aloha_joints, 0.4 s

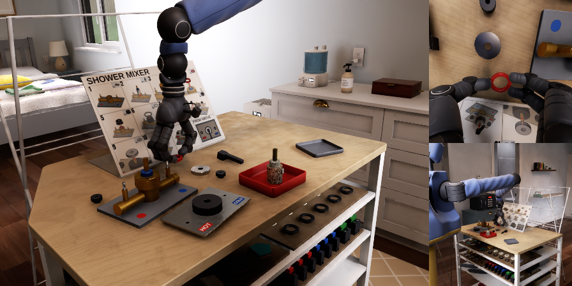R joints 98 20 -119 84 -62 12 69, 839 -67 37, 1 6 -100, 8 100 6, 30, tips 0 -28 158, 15 24 160, -15 25 161. Torso joints 743. Camera 233 694 420, 50 -80 -33, -85 -52 -4
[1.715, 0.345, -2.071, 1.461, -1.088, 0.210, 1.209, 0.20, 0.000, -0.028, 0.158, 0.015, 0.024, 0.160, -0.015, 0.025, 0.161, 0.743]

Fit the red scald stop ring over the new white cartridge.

[1.780, 0.283, -2.019, 1.500, -1.149, 0.254, 1.303, 0.10, 0.000, -0.022, 0.156, 0.015, 0.019, 0.158, -0.015, 0.019, 0.158, 0.744]
